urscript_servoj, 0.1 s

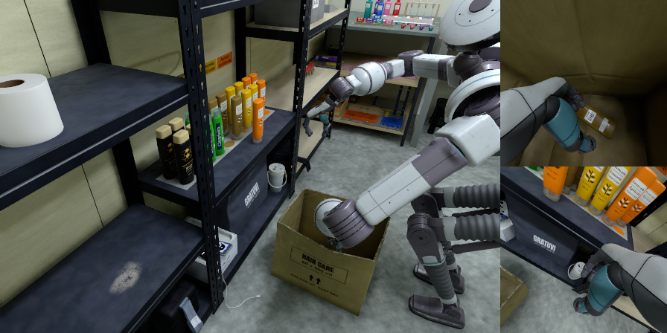R joints 111 60 -85 119 48 -71 66, 716 -224 578, -15 0 -99, 99 -1 -15, 51, tips 21 23 153, 29 94 154, 6 94 154. L joints 87 34 -104 90 53 -40 13, 480 61 154, -35 25 -90, -42 82 39, 73, tips 22 -12 153, 29 -105 155, 6 -105 155. Torso joints 165. Base. Camera 350 1212 1339, 38 -74 -55, -89 -46 0
servoj([1.9398, 1.0420, -1.4766, 2.0829, 0.8457, -1.2393, 1.1603]) # right
rq_move(146) # right
set_thumb([0.021, 0.023, 0.153]) # right
set_index([0.029, 0.094, 0.154]) # right
set_middle([0.006, 0.094, 0.154]) # right
servoj([1.5179, 0.5877, -1.8229, 1.5718, 0.9321, -0.7019, 0.2265]) # left
rq_move(98) # left
set_thumb([0.022, -0.012, 0.153]) # left
set_index([0.029, -0.105, 0.155]) # left
set_middle([0.006, -0.105, 0.155]) # left
set_torso([0.165])
set_base([0.000, 0.000, 0.0000])

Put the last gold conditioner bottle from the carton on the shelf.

servoj([1.9390, 1.0420, -1.4767, 2.0822, 0.8457, -1.2379, 1.1602]) # right
rq_move(145) # right
servoj([1.5716, 0.5360, -1.8999, 1.4845, 1.2069, -0.6452, -0.1626]) # left
set_base([0.000, 0.000, -0.0002])
